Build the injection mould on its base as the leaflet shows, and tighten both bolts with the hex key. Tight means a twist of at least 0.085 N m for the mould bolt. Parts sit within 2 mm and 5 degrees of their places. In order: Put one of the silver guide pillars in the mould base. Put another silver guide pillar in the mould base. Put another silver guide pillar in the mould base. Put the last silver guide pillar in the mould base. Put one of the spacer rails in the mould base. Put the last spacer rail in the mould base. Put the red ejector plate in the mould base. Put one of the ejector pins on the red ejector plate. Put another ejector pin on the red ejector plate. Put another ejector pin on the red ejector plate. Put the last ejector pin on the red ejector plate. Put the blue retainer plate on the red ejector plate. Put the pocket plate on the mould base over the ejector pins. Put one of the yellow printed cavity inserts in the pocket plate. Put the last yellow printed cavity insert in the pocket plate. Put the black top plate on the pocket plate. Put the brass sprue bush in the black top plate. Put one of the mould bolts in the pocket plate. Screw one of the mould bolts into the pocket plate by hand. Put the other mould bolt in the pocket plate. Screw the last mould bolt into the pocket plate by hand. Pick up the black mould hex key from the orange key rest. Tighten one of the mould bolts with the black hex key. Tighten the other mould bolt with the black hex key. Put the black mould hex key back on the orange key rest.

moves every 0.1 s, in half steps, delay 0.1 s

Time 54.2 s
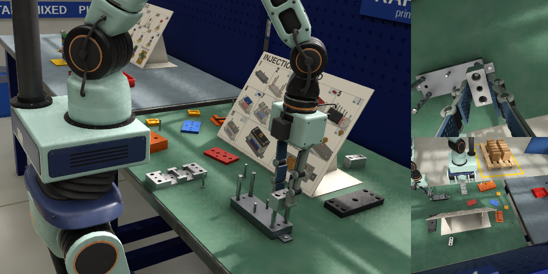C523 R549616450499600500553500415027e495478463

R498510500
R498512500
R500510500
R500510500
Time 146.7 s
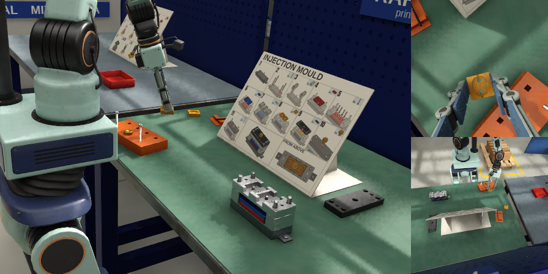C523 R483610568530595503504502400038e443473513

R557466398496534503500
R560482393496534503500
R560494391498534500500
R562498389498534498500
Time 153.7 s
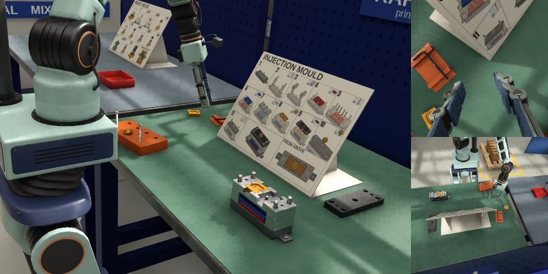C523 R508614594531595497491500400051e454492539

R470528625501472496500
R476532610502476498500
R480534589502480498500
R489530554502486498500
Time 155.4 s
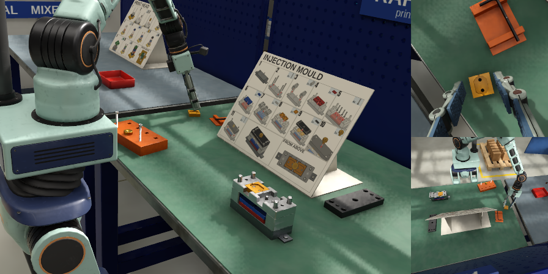C523 R501630625534594505515500401051e453512555

R500514498
R500506500
hold
R500500500500500500460
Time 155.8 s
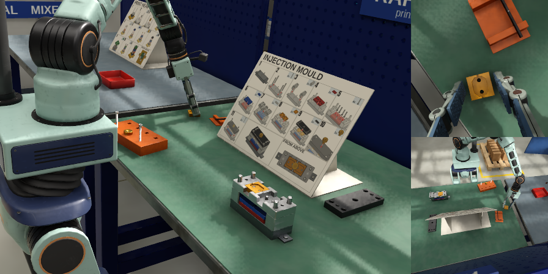C523 R501633625534594506515501401051e453513555

R500500500500500500460
R500500500500500500460
R500500500500500500460
R500500500500500500490
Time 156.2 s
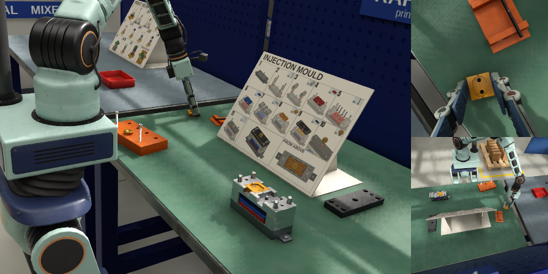C523 R501633625534594506515501401039e453513555

R500500500500500500490
R500500500500500500490
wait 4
R500490498
R501478494
R508462473500506500500
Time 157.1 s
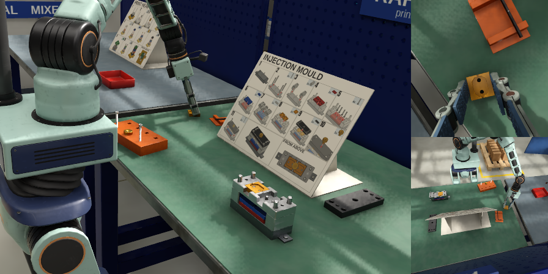C523 R501631624534594506515501401038e453512554

R515450446498512502500
R521444416499518504500
R529444395499524504500
R531446385499526504500e509428434
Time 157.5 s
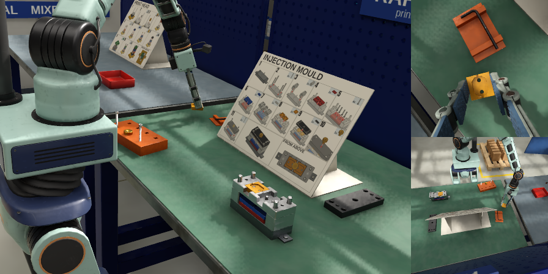C523 R505620610533594503505501400038e453497544

R531446385499526504500e509434430
R531446385498526502500e505440431
R531450383498526502500
R533460381498526502500
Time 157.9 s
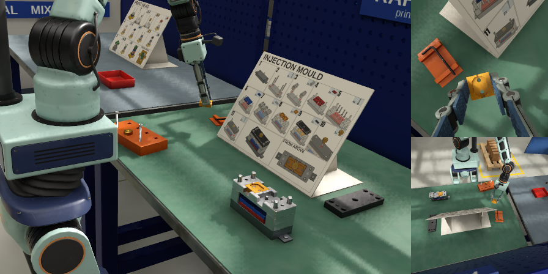C523 R511609585531595497486502401038e454483528

R532474379498526502500
R534486374498526502500
R534496372498524502500
R534500372496524503500
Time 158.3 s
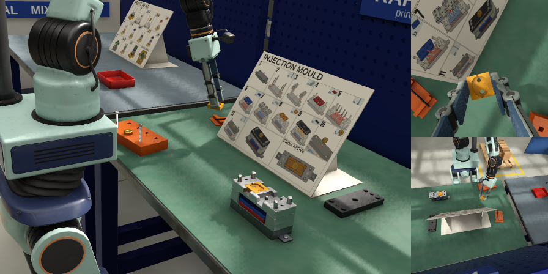C523 R518604558528596492467501406038e455476516

R532500375496524501500
R534500376498524500500
R534498374498526500500
R534500374498526498500
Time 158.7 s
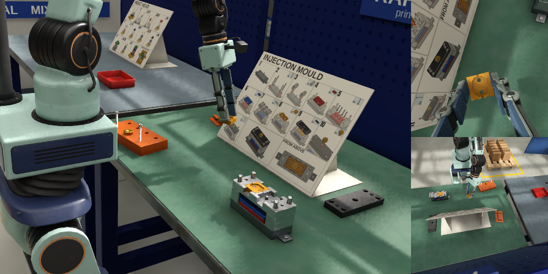C523 R525604530525596486450500413038e457473507

R534502376498524498500
R532506377496524499500
R532510375496524499500
R534512376496524497500
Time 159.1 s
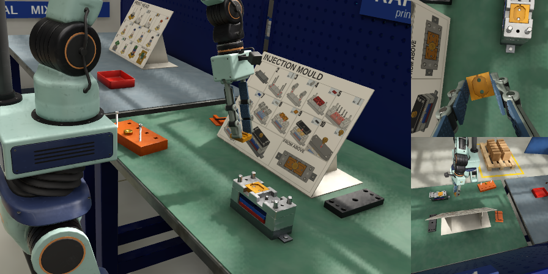C523 R532605502522595480435499424038e461472501

R534514374496526497500
R534516374497526496500
R532516379497524496500
R528518393497520496500
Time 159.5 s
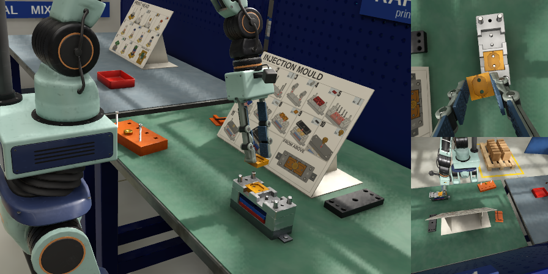C523 R539608474520595474422500438038e470475497

R523524414498516498500
R515524448498510498500
R507518477498504498500
R501508496
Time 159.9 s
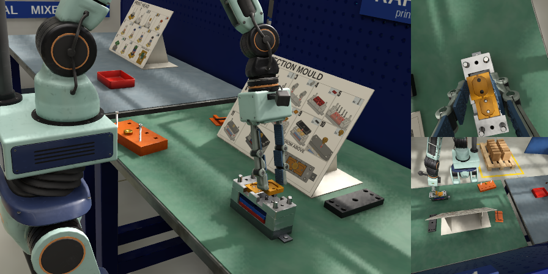C523 R543613458518594472415500447038e478479494

hold
hold
hold
R500504502
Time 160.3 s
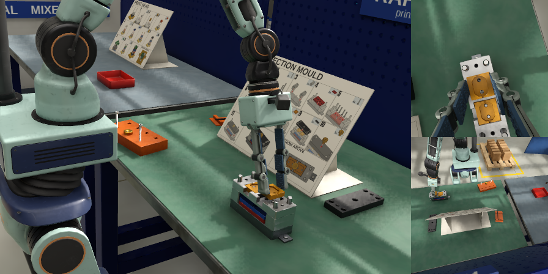C523 R543614458518594471416500446038e478479495

R500506502500502500500
R500508500
R500510500
R500512500
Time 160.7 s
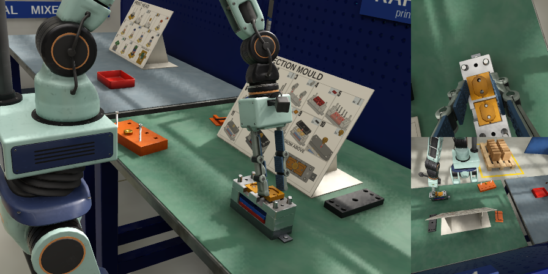C523 R544615458518594471415500447038e480480496

R500512500
R500512500
R500512500
R500510500
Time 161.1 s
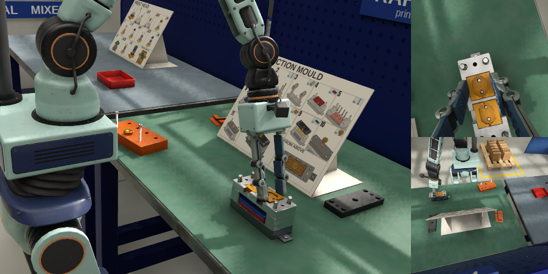C523 R544618458518594471415500447038e482482496

R500508500
hold
hold
R500504500500500500510
hold
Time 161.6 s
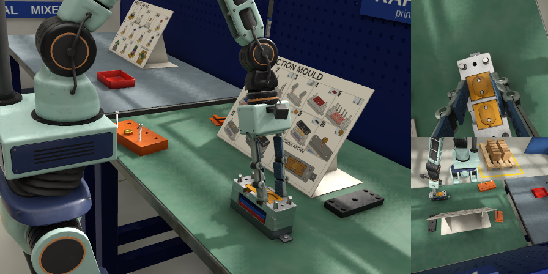C523 R544618458518594471415500447039e482482496

hold
R498502500
hold
hold
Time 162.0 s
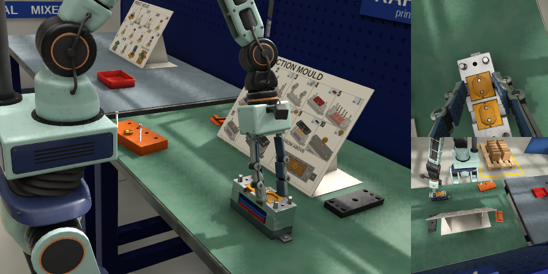C523 R544619458518594471415500447048e482482497

hold
hold
R500494500500498502500
R504484501500496502500
R523472509501484506500
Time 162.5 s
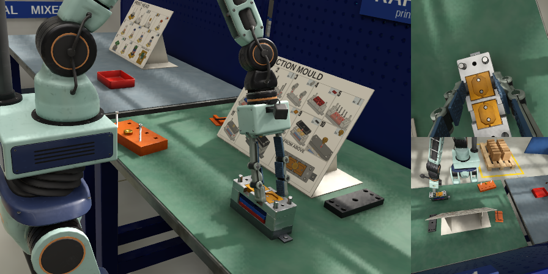C523 R544618458518594471416499446049e481481496

R545468518502470512524
R574474526503452520500
R597482530503436524500
R610490522503428526500
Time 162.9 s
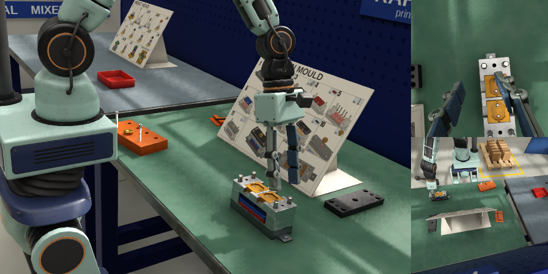C523 R556611463515596477435492425065e486483487

R614496509505424524500
R616498507507422521500
R611500516508422517500
R598500541510424515500
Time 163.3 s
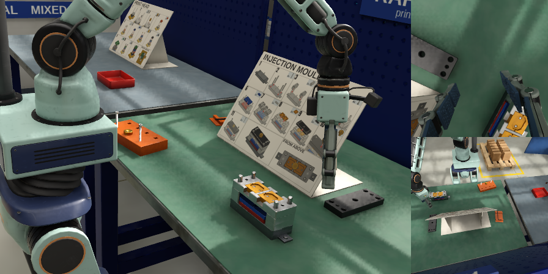C523 R580610466507599487488488401073e502498475

R587502565512424513500
R572516575511430509500
R558532569509444507500
R537550548506464503500
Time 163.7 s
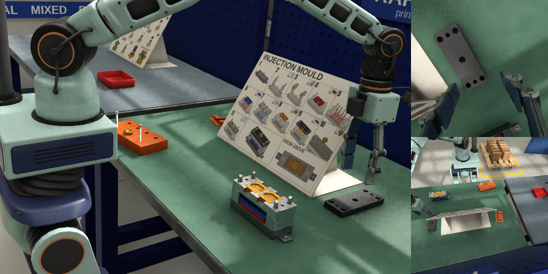C523 R598613479500600497541498409072e515519475

R519564524504482499500
R507554507
R502532502500498498500
R500512502
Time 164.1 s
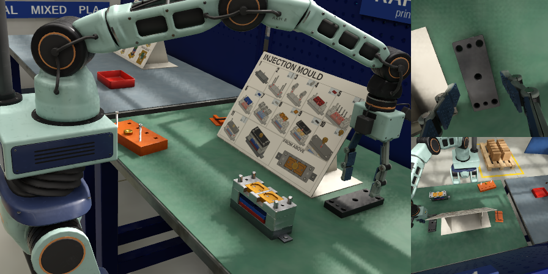C523 R601624484499600500552500415073e519528476

R502504500
hold
R500500500
R498502500
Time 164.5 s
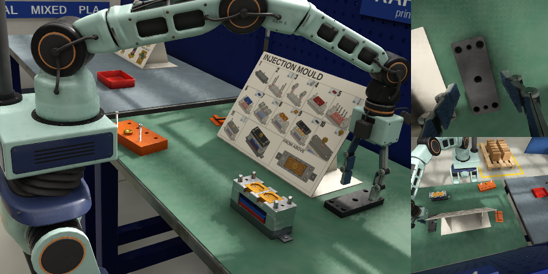C523 R601625484499600499553500415073e519528476

R498508502
R498516500502502498500
R496530503
R496538501500502500500
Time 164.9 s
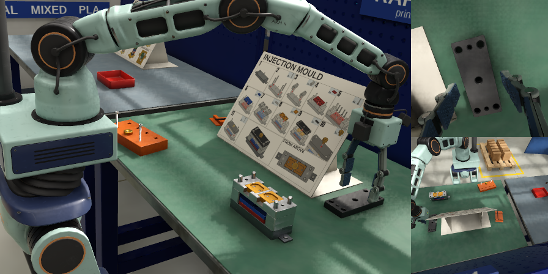C523 R601628484500600500552500415073e519528476

R498536502500502500500
R500524500
R500508500
R500502500
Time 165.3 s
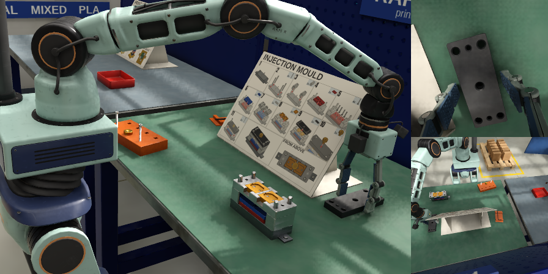C523 R601634484500600500551500414073e520531476

R500500500500500500460
R500500500500500500460
R500500500500500500460
hold
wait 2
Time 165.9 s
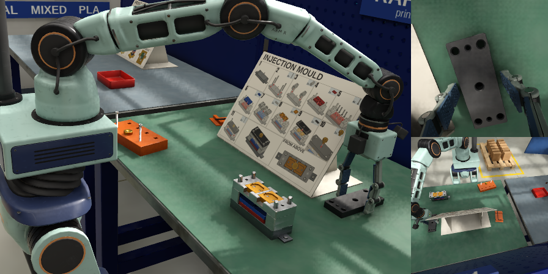C523 R601635484500600500551500414067e520531476

R500500500500500500460
R500500500500500500460
R500500500500500500490
R500500500500500500490
R500500500500500500490
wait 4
R500492500
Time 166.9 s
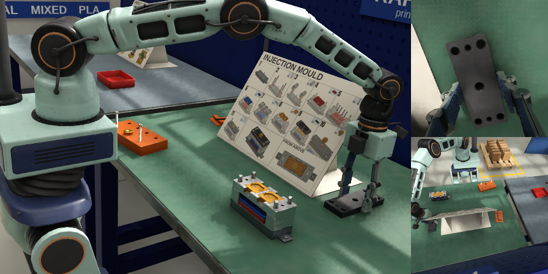C523 R601635484500600500551500414057e520531476

R500478500
R500448500
R500422500
R497402496500504500500
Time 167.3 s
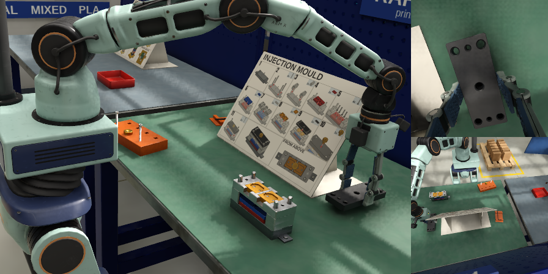C523 R601625484500600500551500414057e518525476

R491400491500510500500
R475420475500528500500e471436482
R456448457500550500500
R440474441500568502500
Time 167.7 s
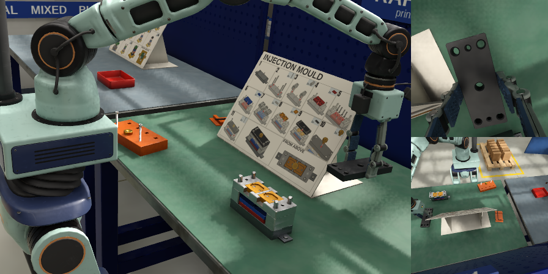C523 R595608479501600500532500405057e511511473

R427490435500580502500
R418498446500584502500
R412496463500584502500
R408496488500584502500
